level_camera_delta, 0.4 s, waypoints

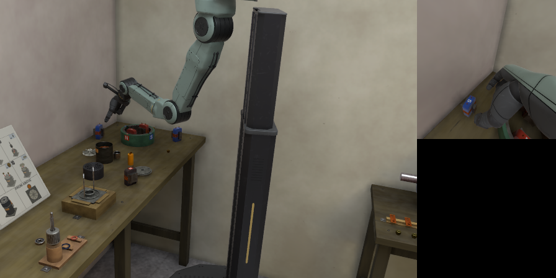R -462 702 2077, -47 89 0, 1 0 100, 48, tips 19 10 148, 20 102 150, 8 52 89, -13 49 79. Base. Camera 828, 2 36 93, 100 -6 0

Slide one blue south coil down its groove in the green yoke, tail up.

R482508501501513513500t500499500m500500500r500500500 B500500500
